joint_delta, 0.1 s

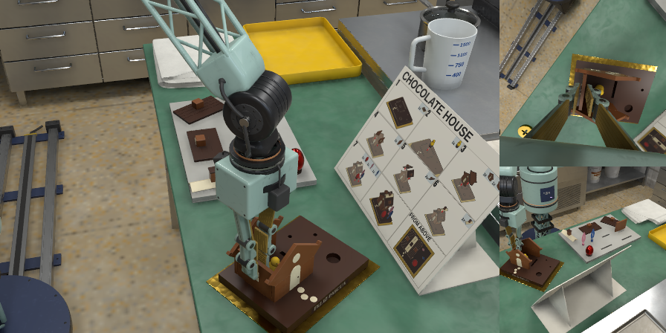R joints 36 47 95 0 39 -158, 698 -492 92, -1 0 -100, 85 53 -1, 17. Torso joints 149. Camera 512 -1253 909, 18 78 -61, 97 -23 0

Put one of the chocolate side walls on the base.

R500500500500500500506
